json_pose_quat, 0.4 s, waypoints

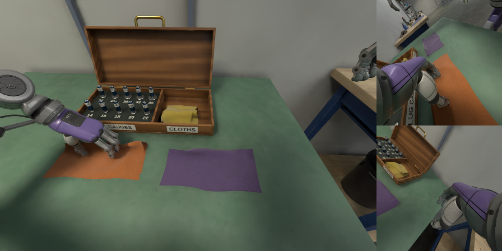R 449 -326 250, 0 1 -100, 95 31 1, 46, tips 15 16 124, 21 78 125, 4 78 125, -12 77 122. L 425 275 23, 0 1 -100, -3 100 1, 65, tips 15 -7 125, 21 -87 125, 4 -87 125, -12 -87 122. Base. Head 3 46. Camera 186 4 393, 70 3 -72, 5 -100 0
{"right": {"position": [0.449, -0.326, 0.250], "rotation": [0.000, -0.586, -0.811, -0.004], "gripper": 0.046, "thumb": [0.015, 0.016, 0.124], "index": [0.021, 0.078, 0.125], "middle": [0.004, 0.078, 0.125], "ring": [-0.012, 0.077, 0.122]}, "left": {"position": [0.425, 0.275, 0.023], "rotation": [0.000, 0.013, -1.000, -0.004], "gripper": 0.065, "thumb": [0.015, -0.007, 0.125], "index": [0.021, -0.087, 0.125], "middle": [0.004, -0.087, 0.125], "ring": [-0.012, -0.087, 0.122]}, "base": [0.000, 0.000, 0.000], "head": [0.050, 0.798]}

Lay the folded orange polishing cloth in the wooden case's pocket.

{"right": {"gripper": 0.047, "thumb": [0.015, 0.015, 0.124], "middle": [0.004, 0.077, 0.125], "ring": [-0.013, 0.078, 0.123]}, "left": {"position": [0.425, 0.275, 0.016], "gripper": 0.066, "thumb": [0.015, -0.006, 0.125], "ring": [-0.012, -0.088, 0.122]}, "head": [0.051, 0.799]}
